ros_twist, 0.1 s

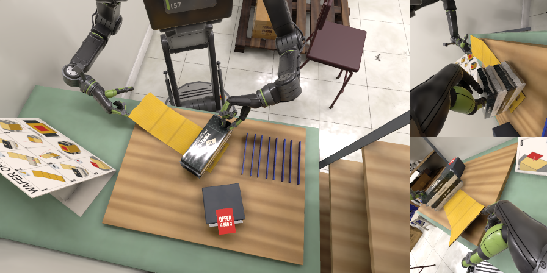R 247 -282 68, -1 92 -40, 97 -8 -22, 71, tips 15 -12 123, 15 105 124, 6 44 74, -10 40 66, -22 39 59. L 444 46 127, 57 -60 -57, 72 69 0, 1, tips 15 -35 124, 16 -58 125, 6 -44 74, -10 -40 67, -22 -39 60. Base. Camera 737 -72 797, -37 5 -93, 20 98 -2

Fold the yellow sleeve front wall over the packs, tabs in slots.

right_twist: {linear: {x: 0.042, y: 0.069, z: 0.194}, angular: {x: -0.40, y: -0.32, z: 0.32}}
right_gripper: {position: 0.072}
right_thumb: {thumb_x: 0.000, thumb_y: 0.000, thumb_z: 0.000}
right_index: {index_x: 0.000, index_y: 0.000, index_z: 0.000}
right_middle: {middle_x: 0.000, middle_y: 0.000, middle_z: 0.000}
right_ring: {ring_x: 0.000, ring_y: 0.000, ring_z: 0.000}
right_little: {little_x: 0.000, little_y: 0.000, little_z: 0.000}
left_twist: {linear: {x: 0.000, y: 0.000, z: 0.000}, angular: {x: 0.00, y: 0.00, z: 0.00}}
left_gripper: {position: 0.001}
left_thumb: {thumb_x: 0.000, thumb_y: 0.000, thumb_z: 0.000}
left_index: {index_x: 0.000, index_y: 0.000, index_z: 0.000}
left_middle: {middle_x: 0.000, middle_y: 0.000, middle_z: 0.000}
left_ring: {ring_x: 0.000, ring_y: 0.000, ring_z: 0.000}
left_little: {little_x: 0.000, little_y: 0.000, little_z: 0.000}
cmd_vel: {linear: {x: 0.000, y: 0.000}, angular: {z: 0.00}}
